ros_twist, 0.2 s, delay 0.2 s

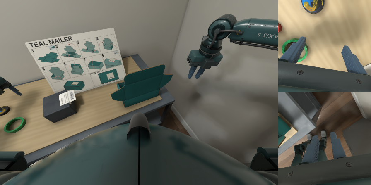R 473 -260 168, 1 1 -100, 1 -100 -1, 26. L 383 625 93, 5 14 -99, 94 -34 0, 79. Base. Head 0 52. Camera 104 0 509, 62 0 -79, 0 -100 0

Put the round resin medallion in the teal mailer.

right_twist: {linear: {x: 0.000, y: 0.000, z: 0.000}, angular: {x: 0.00, y: 0.00, z: 0.00}}
right_gripper: {position: 0.026}
left_twist: {linear: {x: -0.028, y: 0.138, z: -0.021}, angular: {x: 0.02, y: -0.02, z: 0.02}}
left_gripper: {position: 0.079}
cmd_vel: {linear: {x: 0.000, y: 0.000}, angular: {z: 0.00}}
head: {pan: 0.00, tilt: 0.00}
